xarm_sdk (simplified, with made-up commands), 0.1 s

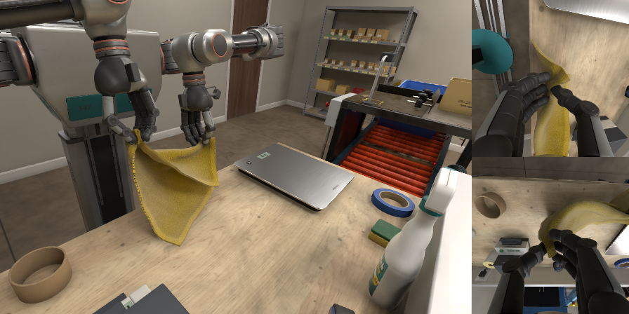R 460 -104 237, 28 2 -96, -11 99 -1, 4, tips 0 -11 145, 23 7 147, 0 11 148, -23 8 146. L 435 100 162, 21 0 -98, 98 2 21, 6, tips 0 11 145, 23 -9 146, 0 -13 148, -23 -9 146. Camera 912 -320 445, -56 68 -46, 74 67 8
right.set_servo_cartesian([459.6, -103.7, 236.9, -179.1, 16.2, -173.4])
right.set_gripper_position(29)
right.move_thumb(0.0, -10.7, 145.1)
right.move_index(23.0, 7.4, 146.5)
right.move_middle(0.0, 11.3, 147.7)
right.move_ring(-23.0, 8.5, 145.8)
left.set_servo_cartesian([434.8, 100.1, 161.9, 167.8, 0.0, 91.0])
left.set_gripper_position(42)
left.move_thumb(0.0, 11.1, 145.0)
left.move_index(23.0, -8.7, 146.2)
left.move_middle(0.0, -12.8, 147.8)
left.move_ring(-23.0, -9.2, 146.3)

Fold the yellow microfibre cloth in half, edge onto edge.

right.set_servo_cartesian([436.8, -104.3, 275.1, -179.3, 19.4, -175.4])
right.set_gripper_position(0)
right.move_thumb(0.0, -9.1, 144.7)
right.move_index(23.0, 6.9, 146.5)
right.move_middle(0.0, 6.9, 145.9)
right.move_ring(-23.0, 8.8, 145.9)
left.set_servo_cartesian([421.8, 96.7, 182.8, 172.3, -0.3, 90.5])
left.set_gripper_position(0)
left.move_thumb(0.0, 9.0, 144.2)
left.move_middle(0.0, -9.8, 146.8)
left.move_ring(-23.0, -9.3, 145.8)
